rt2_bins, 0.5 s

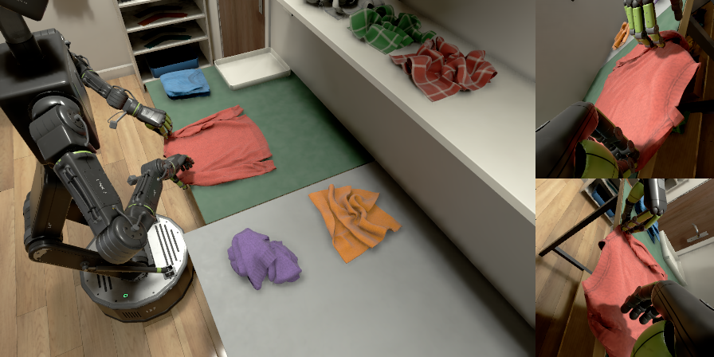R 309 -143 830, 36 0 -93, 29 95 11, 62, tips 15 8 124, 21 86 125, 4 86 126, -12 86 122, -27 88 109. L 309 105 827, 36 -2 -93, -66 70 -27, 0, tips 17 -40 123, 23 -46 124, 5 -47 125, -13 -47 122, -28 -49 109. Base. Camera 224 -1034 1803, 28 59 -76, 91 -42 0

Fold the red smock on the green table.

0 136 118 171 129 135 119 89 128 128 128 128 128 128 128 128 128 128 128 128 128 128 128 129 128 127 138 153 101 255 128 128 128 128 128 128 128 128 128 128 128 128 128 128 128 128 128 128
